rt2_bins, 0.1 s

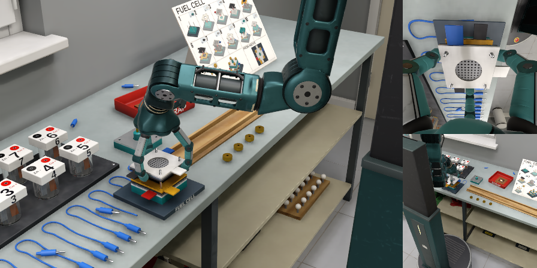R 384 123 81, 0 0 -100, -89 46 0, 95, tips 0 -61 152, 48 28 152, -43 25 153. Base. Camera -341 933 744, 53 -70 -48, -80 -60 0

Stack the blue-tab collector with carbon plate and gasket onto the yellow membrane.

0 128 128 125 128 128 128 118 128 128 128 129 128 127 128 128 128 128 128 128
